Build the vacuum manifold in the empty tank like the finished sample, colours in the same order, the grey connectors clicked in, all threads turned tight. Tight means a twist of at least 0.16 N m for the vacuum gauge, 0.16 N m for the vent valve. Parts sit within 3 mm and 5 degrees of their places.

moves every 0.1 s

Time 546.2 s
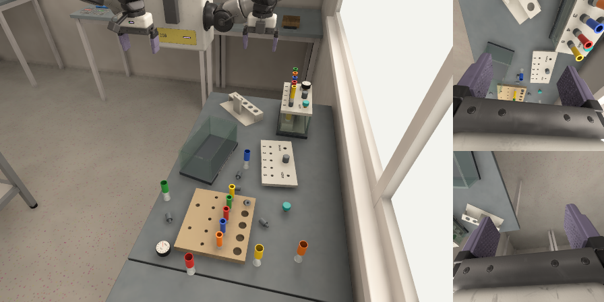C543 R429597481500600500402500520094e374565540 L531604503500600500598500480094e575563572

hold
hold
L502499501500499500500
L506499502500498500500e502501505
L511498503499497501500e504501509
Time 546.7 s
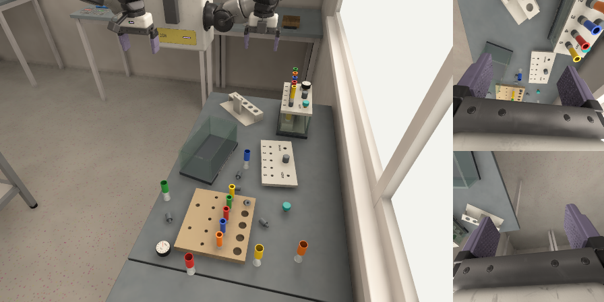C543 R429598481500600500402500520094e375565540 L533604504500600500598500482094e576564573

L514497505499496501500e505501512
L517497506499495501500e506503514
L519497507499495501500e507505516
L521497508499494502500e508506518
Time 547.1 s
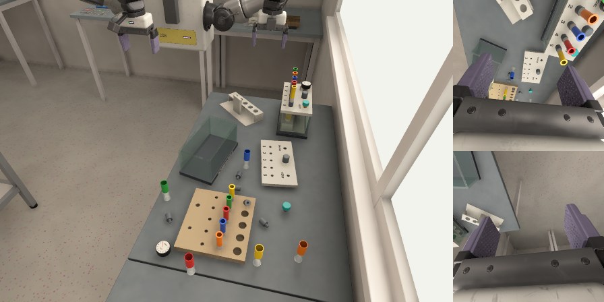C543 R429597481500600500402500520094e374565540 L540602507498600498599502489094e578565579

L522499510499494502500e508507519
L523500511499493503500e509509520
L522501511500493503500e509510519
L521503510500494503500e508511518
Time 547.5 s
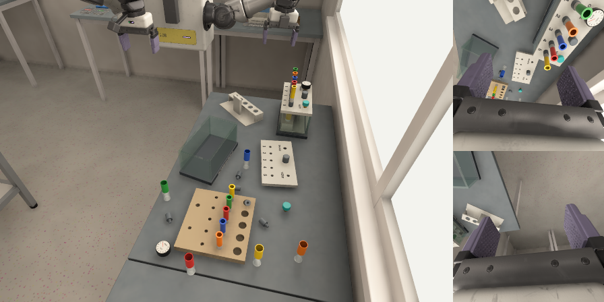C543 R429597481500600500402500520094e374564540 L550603512493600497600507499094e582569587

L520505510500495504500e508514517
L518505510500495504500e508515516
L515506509500495504500e507514514
L513507508500496504500e506514512
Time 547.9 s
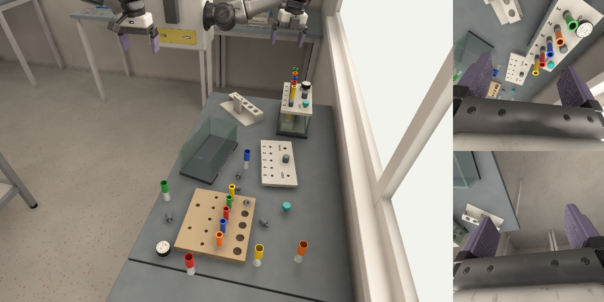C543 R429597481500600500402500520094e374565540 L557605516487599495599513507094e585575594

L511507507500497504500e505514509
L508506505500497503500e504511507
L506505504500498502500e503509505
L505504503500499502500e502507503
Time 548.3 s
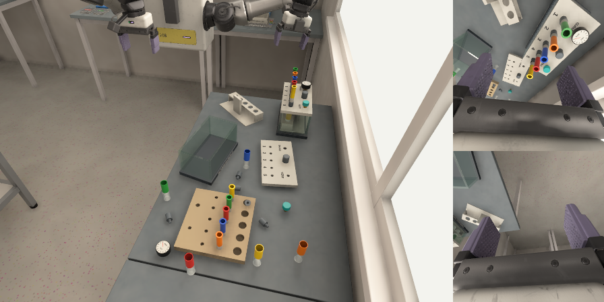C543 R429597481500600500402500520094e374564540 L560608518483598495598518510094e587580597

L503503502e501505502
Le500501500
hold
hold
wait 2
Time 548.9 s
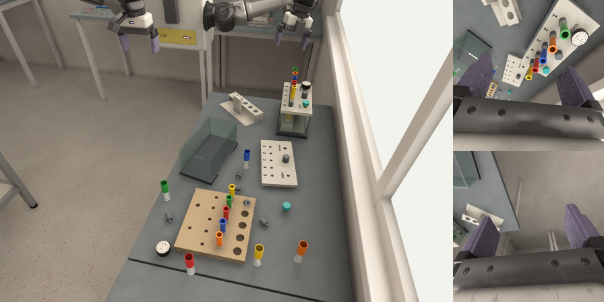C543 R429597481500600500402500520094e375565540 L561608518482598495598518510094e587581598

L499502500500500501500
L497506499501501501500e502507497
L495510498501502502500e503512495
L491515497501503503500e503514493
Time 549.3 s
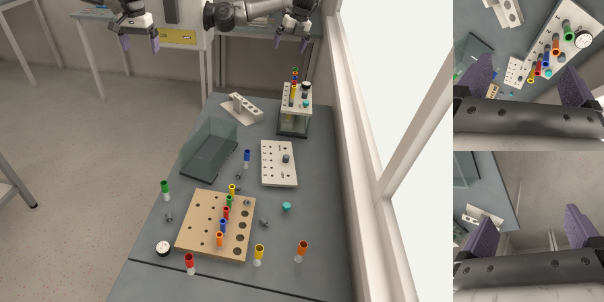C543 R429597481500600500402500520094e374565540 L559611518480598496597521508094e588584597

L487519497501505503500e503517490
L482522495501506504500e504523488
L477523494500508504500e503525485
L472524493500510503500e501524480
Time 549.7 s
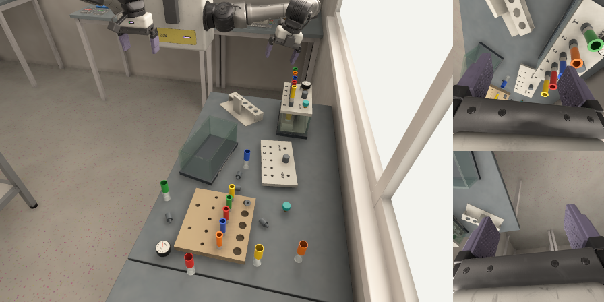C543 R429598481500600500402500520094e374565540 L551621515474597499597526498094e590593592

L467524492501511503500e500524476
L462522492500512503500e498523472
L457520492499514502500e495519468
L454517494499515501500
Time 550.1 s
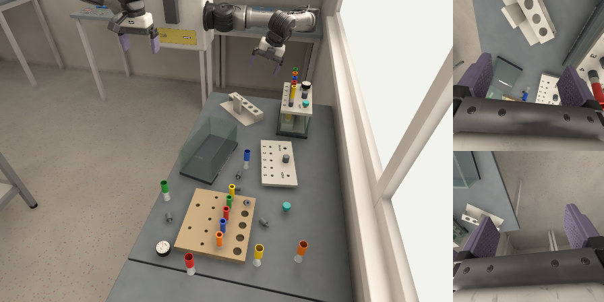C543 R429597481500600500402500520094e375565540 L534630512472596504594529480094e589602580

L453514495499516500500
Re500500500 L452511497498517498500e487507462
L453507499497517497500e485501463
Re500499500 L452504501496519495500e483493461
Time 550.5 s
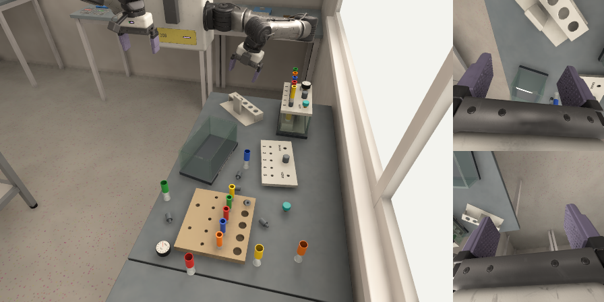C543 R429597481500600500402500520094e375565540 L514634511476597508586525456094e584606565

L456503502496518494500e482490464
L465502504496515494500e484488471
L470501506496514494500e483484474
L475500506496513494500e484483478
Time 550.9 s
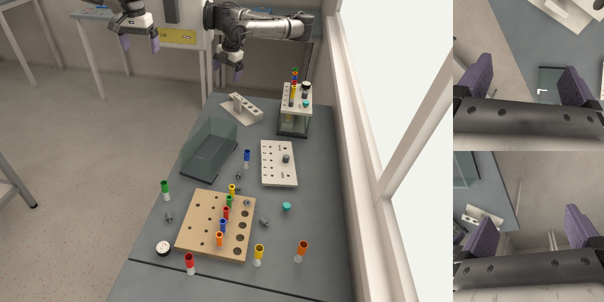C543 R429598481500600500402500520094e374564540 L499635512487599506576514436094e576601550

L479499506495511493500e485483481
L484499505496509493500e486483484
L488499505497508494500e489484488
L492499504498506496500e491487492
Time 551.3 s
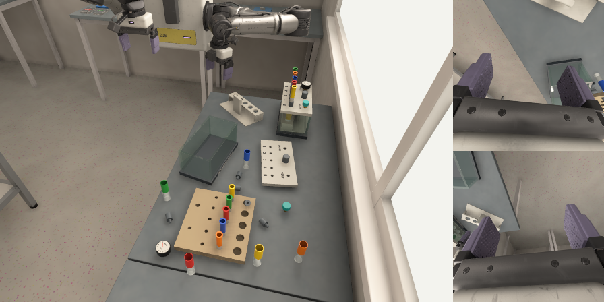C543 R429597481500600500402500520094e375564540 L492634514497600502567503426094e570593543

L495499503498504497500e494491495
L497500502499503498500e496494497
hold
hold
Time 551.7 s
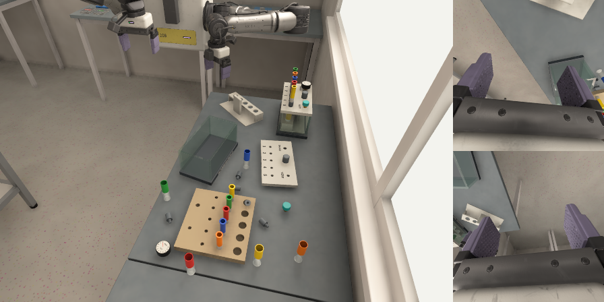C543 R429597481500600500402500520094e374565540 L491634515500600500565500424094e569590542

hold
B501500504
B505500513
B509500524
B514500536
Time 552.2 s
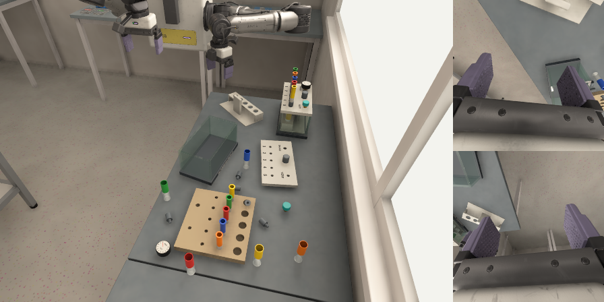C543 R434598479500600500401500517094e377565536 L495635515500600500568500426094e571590545

B518499546
B522498555
B525498563
B528496570
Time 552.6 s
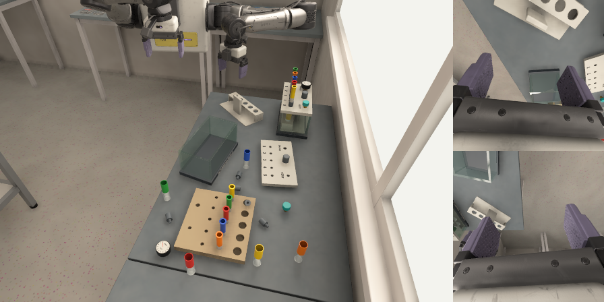C543 R455597470500600500400500501094e390565518 L509635516500600500579501438094e580590557

B530494575
B531492578
B530490579
B529489579
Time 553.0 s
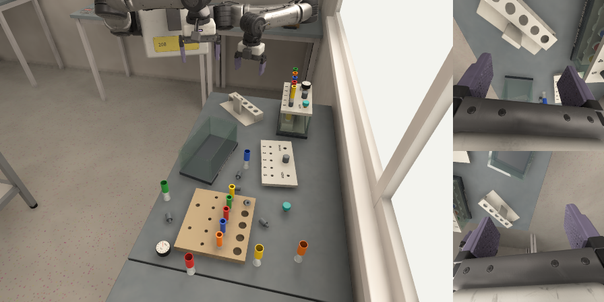C543 R484597464500600500403500478094e410565496 L526634521500600500591500458094e585591578

L500500500 B528488577
B526486573
B523486567
B520487559
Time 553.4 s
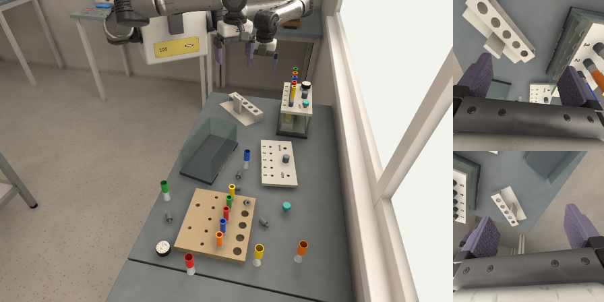C543 R510597465500600500410500457094e430565480 L538634530499600500598501479094e584590598

B516488551
B512490542
B508492531
B505495519
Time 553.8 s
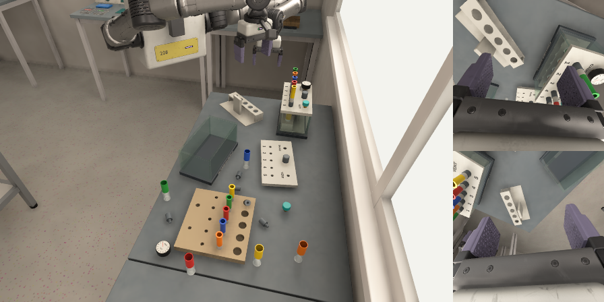C543 R523597469500600500416500446094e442565473 L543634537500600500600500492094e579590611

hold
hold
hold
hold
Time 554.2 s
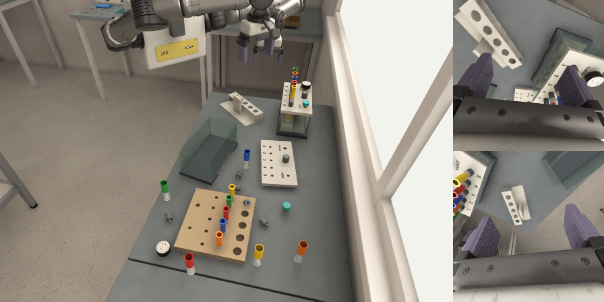C543 R524597470500600500417500445094e444564473 L544634538500600500600500493094e579590612

hold
hold
L493506495500495500460
L483513488500490500460
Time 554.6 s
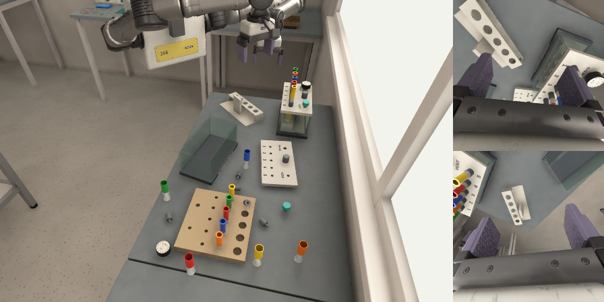C543 R524597470500600500417500445094e444564473 L543635537500600500600500496094e579590610

L473520480500484500460
L465526474500479500500
L460530473500476500460e495500444
L458531475500475500460e492500444
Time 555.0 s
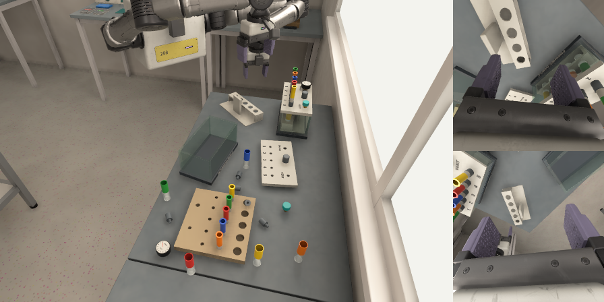C543 R524597470500600500417500445094e444564473 L529646527500600501597500524068e579590591

L459532478499476500464e489505446
L463532482499478500500e489512452
L476528489500483500500
L489522495500489500500
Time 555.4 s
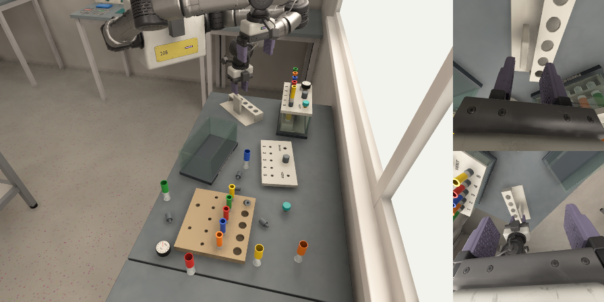C543 R524597470500600500417500445094e444564473 L514659519500600500585499553033e575594571

L497512499
hold
hold
hold
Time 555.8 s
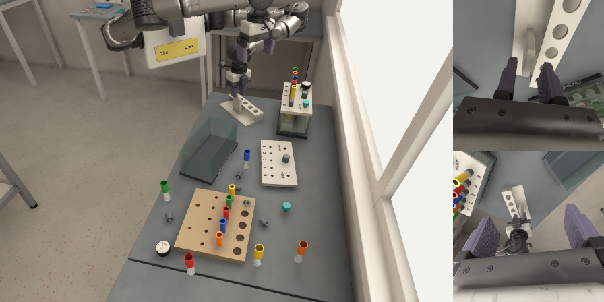C543 R524597470500600500417500445094e444564473 L513662519500600500582500557032e574596569

L500507500
L500515500
L500520500
L500520499
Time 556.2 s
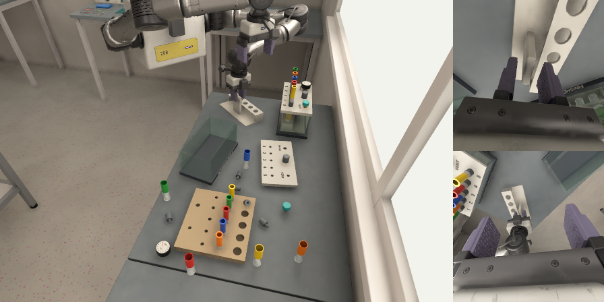C543 R524597470500600500417500445094e444564473 L513667519500600500582500557032e574599568

L500518500
L500515500
L500509500
hold
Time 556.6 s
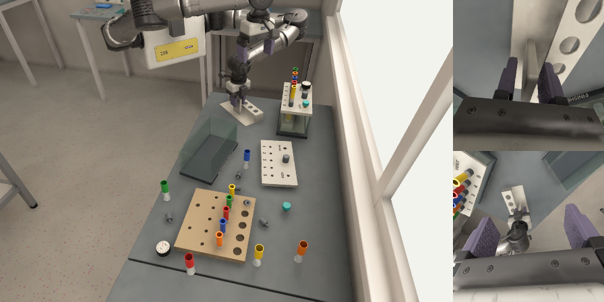C543 R524597470500600500417500445094e444564473 L513674519500600500582500557032e574603567

hold
L500499500499500501468
hold
L500500500500500500500
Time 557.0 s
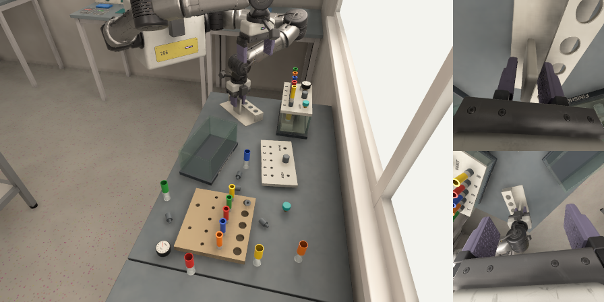C543 R524597470500600500417500445094e444564473 L513674519500600499582501557032e574604568

hold
hold
hold
hold
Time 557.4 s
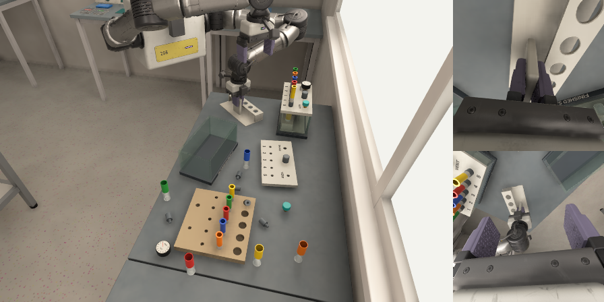C543 R524597470500600500417500445094e444564473 L513674519500600500582500557012e574604568

hold
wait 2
R494505493500507500460
R486512486500514500460 L500498500
R477519477500522500460 L500487499500503500500
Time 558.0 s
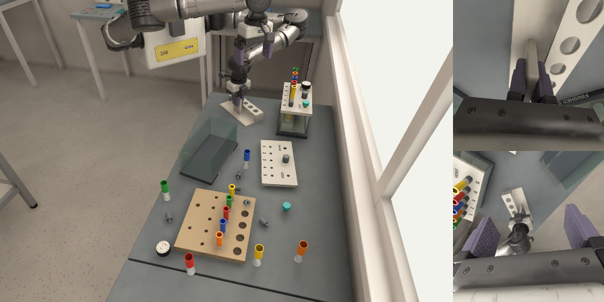C543 R522600467500600500412500453094e441565470 L513673519500600500582500557012e574603568

R472523471500528500500 L499473498500507500500e499479501
R470525467500532500460 L497457493500512500500
R469526467500532500460 L494446486500516500500
R468527467500532500465 L489445474500518500500
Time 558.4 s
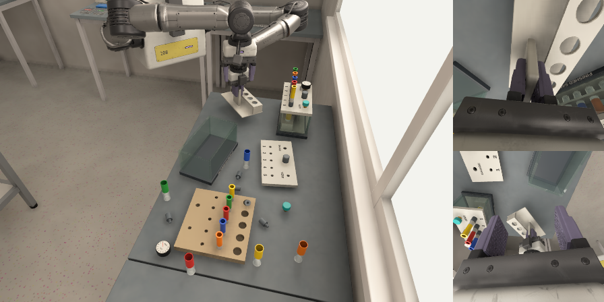C543 R509610454500600500400500496064e428567460 L512657516499600500591501542012e573593567

R468527467500533500500e470506485 L484452463500518499500
R468526466500533500500e472506487 L479464452500518499500
R468525466500532500500e473507488 L477474446500518500500
R468526466500532500500e474509489 L475485443500518500500
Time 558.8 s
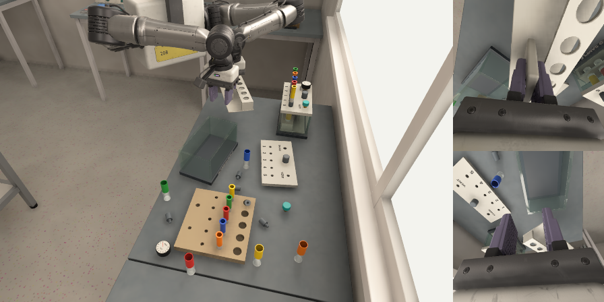C543 R496622439500600500410500544038e415571454 L504640496500600500599500516012e563585552

R468527467500532500500e476510490 L475492442499518500500
R468527467500533500500e477510491 L474497440499519500500
R469526467500533500500 L474498440499519500500
R469526467500532500500 L474500440499518499500
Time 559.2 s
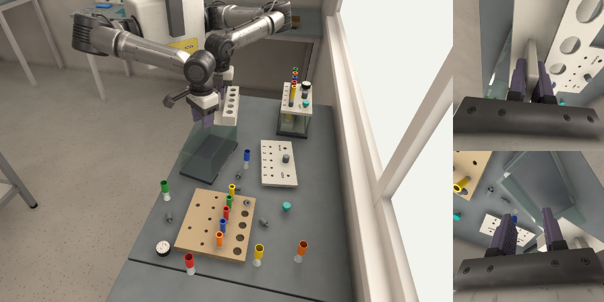C543 R482634424500600500441500581038e405575450 L493638471499600500599501488012e547586533

R468526467500532500500 L475502441499517499500e450509463
R468526467500532500500 L477505445499516500500e449510467
R468526467500532500500 L481507453499515500500e452512472
R469527467499532500500 L488510469499510499500
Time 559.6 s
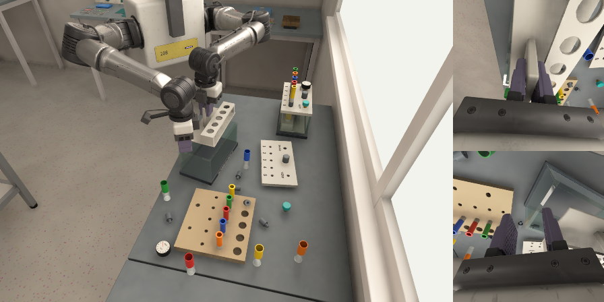C543 R469645410500600501486499599038e398581447 L484639448499600500593501464012e526591518

R470527468499532500500 L495512485499505499500
R471529470500532500500e488524494 L500509495
R474529473500530500500
R482527481500523500500
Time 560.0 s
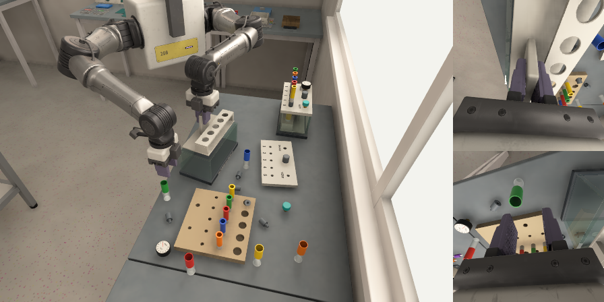C543 R456657397500600500532500595038e393590444 L482643444500600500592500460012e521594516

R491521490499514500500
R497512497499507500500
R500504499500502500500
hold
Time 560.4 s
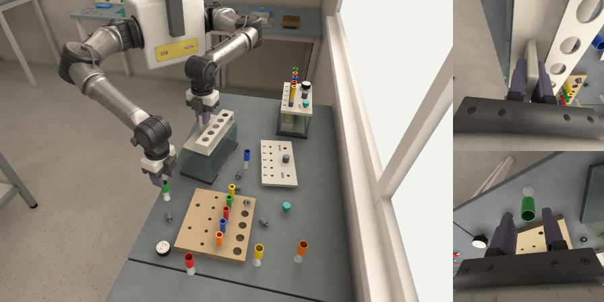C543 R454663394500600500545500589038e393593444 L482643444500600500592500460012e521594516

hold
R500507501 L500503500500501500500
R499514501 L499506501
R499518501 L499508501
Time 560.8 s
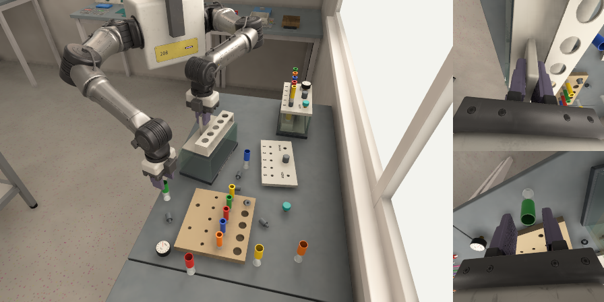C543 R454666394500600500545500589038e394595444 L482644444500600500591500459012e522595516

R500515500500500500480 L500509500
R500509500 L500514499
L500520500
R500500500 L500525500
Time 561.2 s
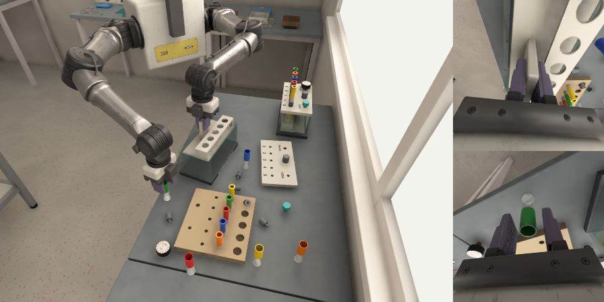C543 R454670394500600500545500589038e394597443 L482650444500600500591500459012e522598515

L500527500e499513498
L500527500e499512499
L500526500e499513499
L500523500e499514499
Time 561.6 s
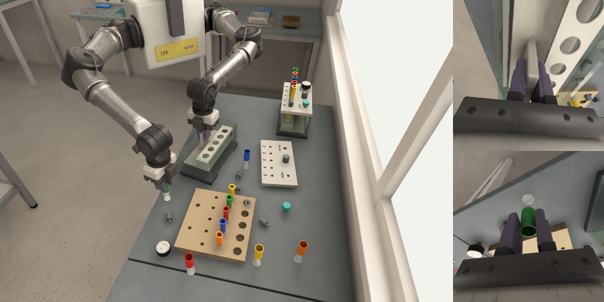C543 R454670394500600500545500589021e394597443 L482662444500600500591500459012e522604515

L500519500e498510498
L501513499
L501508499
L500505500
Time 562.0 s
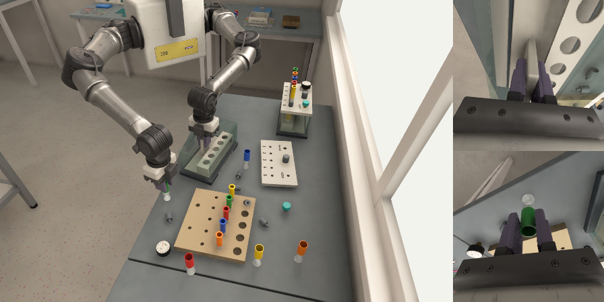C543 R454670394500600500545500589021e394597444 L482669444500600500591500459012e521608514

L500503500
hold
hold
L500501500500500500514
hold
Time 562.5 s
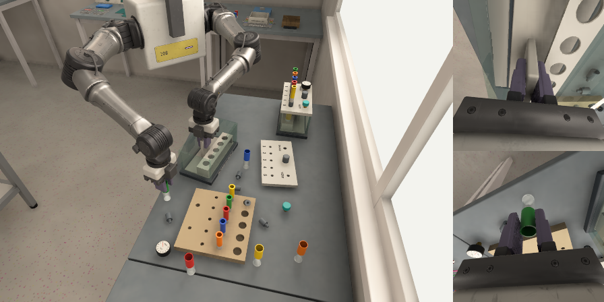C543 R454670394500600500545500589021e394597444 L482670444500600500591500459012e521609514

hold
hold
hold
hold
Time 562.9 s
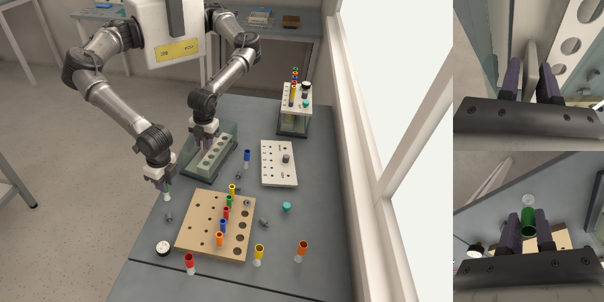C543 R454670394500600500545500589021e394597444 L482670444500600500591500459026e521609514

hold
hold
R500488500500501500500 L500487500
R501473501500502500500 L500474500
R505456503500503500500 L500466500
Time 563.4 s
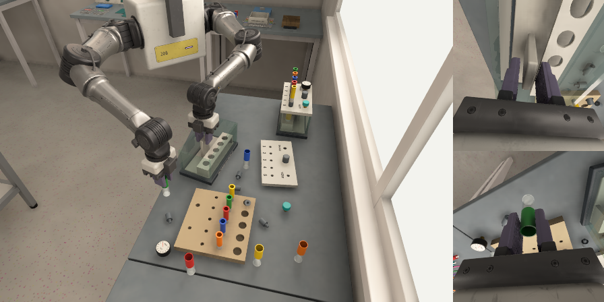C543 R454663395500600500547500589021e393594444 L482663444500600500591500459026e521606515

R510447507500505500500e500470505 L498466503
R518447516500506500500e505466507 L490468516
R527455524500505500500e510472507 L481472530
R536470533500505501500e517480506 L473477543e514477509
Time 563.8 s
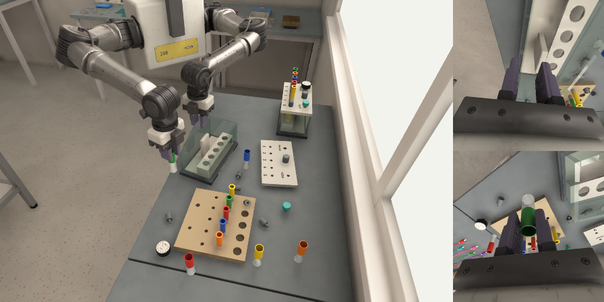C543 R463642402500600500553500585021e395582446 L476650452500600499591500459026e525597517

R543483539500506500500e524484506 L469482548e511479508
R546492540500506500500 L475487540
R543497537500505500500 L482491528
R532504528500504500500 L491496514
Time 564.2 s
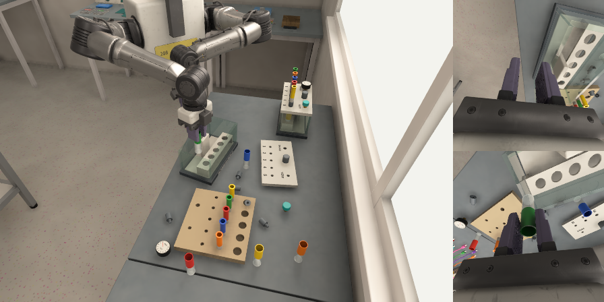C543 R481639419500600499560501580021e406576449 L466644467500600499591500459026e529590520

R519512517501503500500
R508524508 L499500500
R502531502
R500531500
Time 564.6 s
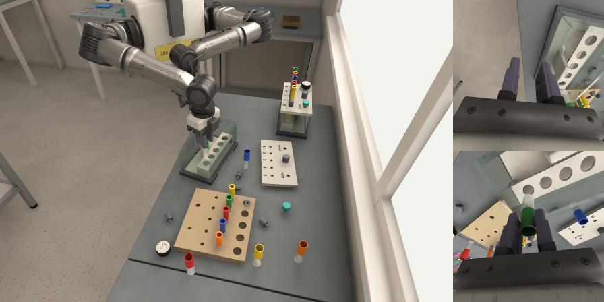C543 R484649422500600500562500579021e410580449 L466644468500600500591500459026e529590520

R500524500
R500514500
hold
hold
hold
